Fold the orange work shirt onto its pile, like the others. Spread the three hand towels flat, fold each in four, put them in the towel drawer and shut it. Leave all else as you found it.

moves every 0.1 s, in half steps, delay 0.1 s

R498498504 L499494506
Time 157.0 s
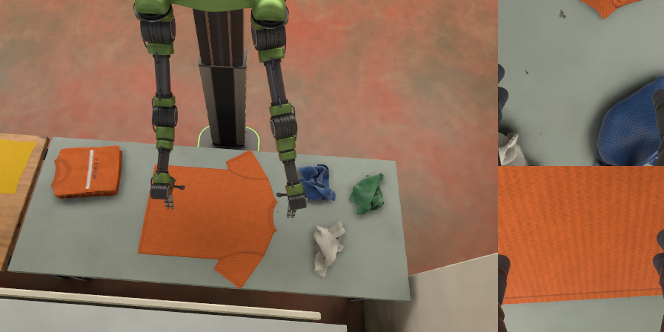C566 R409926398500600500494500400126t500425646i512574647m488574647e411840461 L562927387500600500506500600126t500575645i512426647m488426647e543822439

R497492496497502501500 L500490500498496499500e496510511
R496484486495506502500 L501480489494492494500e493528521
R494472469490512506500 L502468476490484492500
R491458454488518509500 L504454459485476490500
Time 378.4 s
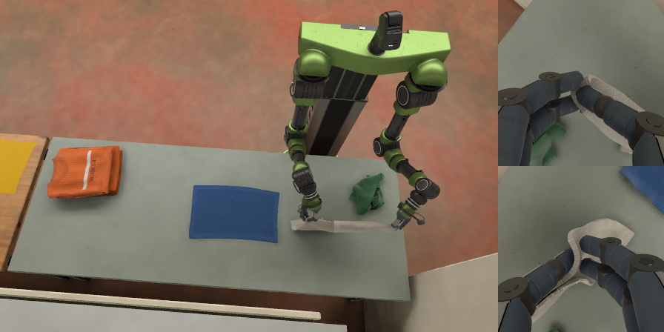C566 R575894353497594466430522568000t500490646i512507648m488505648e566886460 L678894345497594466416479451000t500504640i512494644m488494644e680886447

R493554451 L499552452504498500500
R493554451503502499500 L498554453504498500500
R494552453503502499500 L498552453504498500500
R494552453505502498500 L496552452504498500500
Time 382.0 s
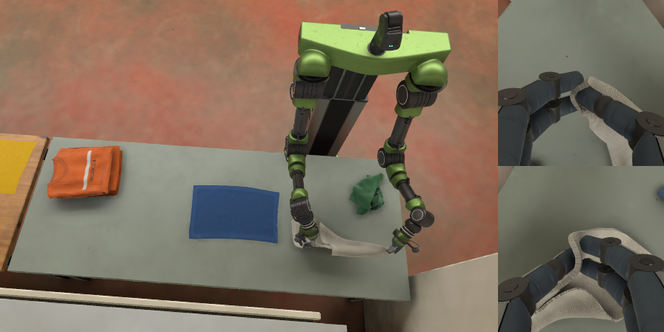C566 R574908333497596470431520570000t500490646i512507648m488505648e566883445 L675905326497595469416481449000t500504640i512493644m488494644e680883434

R512440532497498501500 L493390558489506499500
R514444528497498501500 L494390553489506499500
R514444528497498501500 L492390553489506499500
R514444528 L492388553489504499500
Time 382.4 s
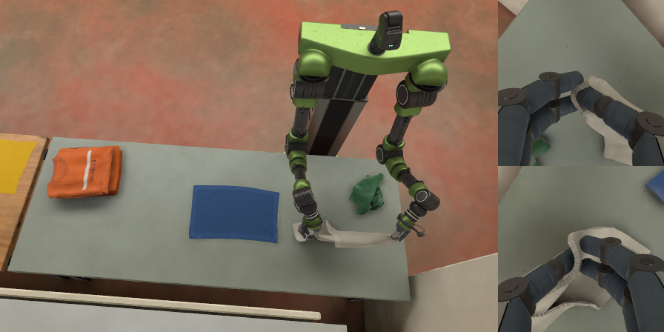C566 R577897339497595469430521569000t500490646i512507648m488505648e566884447 L674885335497592462415478453000t500504640i512493644m488494644e680884437

R513444530497498501500 L493388555488504500500
R514444528 L493388555488506500500
R514444528497498501500 L493390555489506499500
R512446527497498501500 L494392553489506499500
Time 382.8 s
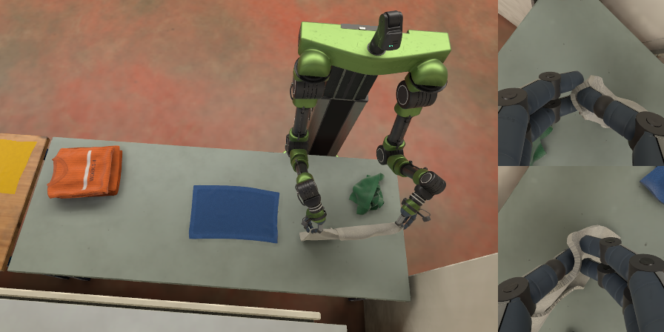C566 R579887343497594467430521568000t500490646i512507648m488505648e567884447 L673865345496589455413475457000t500504640i512494644m488494644e681883434

R510454524 L494410545489504499500
R508464518 L495430534
R505478512 L497460521496502498500
L499480511
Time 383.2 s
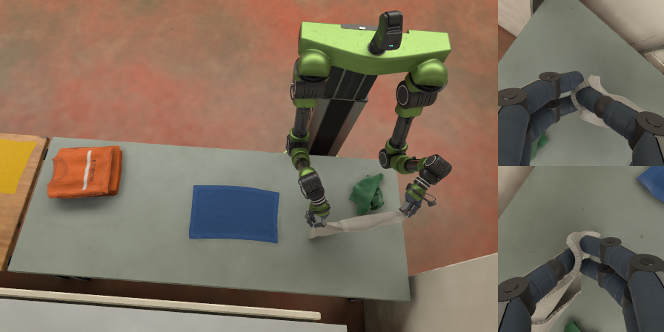C566 R581879347497594466429522567000t500490646i512507648m488505648e568884446 L672850352496586450412473461000t500504640i512494644m488494644e683881428

hold
hold
hold
hold
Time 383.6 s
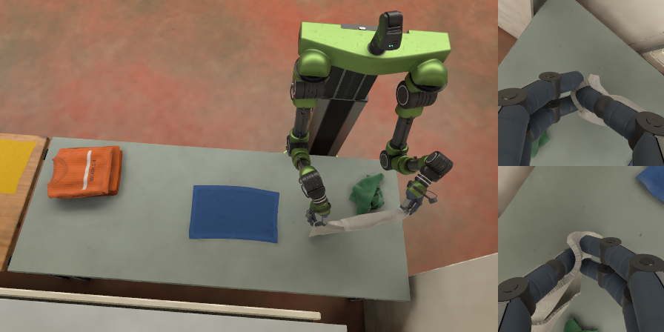C566 R581879347497594466429522567000t500490646i512507648m488505648e568884446 L672849352496586450412474461000t500504640i512494644m488494644e683881428

hold
hold
hold
hold
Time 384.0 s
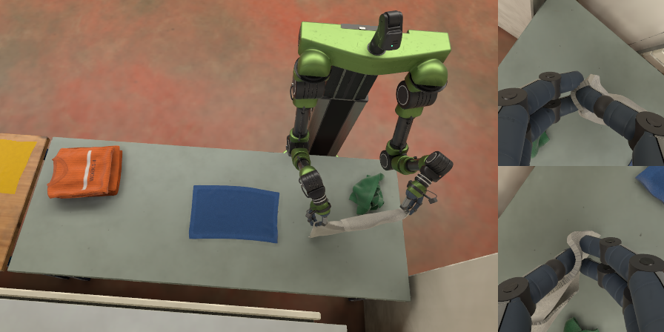C566 R581879347497594466429522567000t500490646i512507648m488505648e568884446 L672849352496586450412474461000t500504640i512494644m488494644e683881428

hold
hold
hold
hold
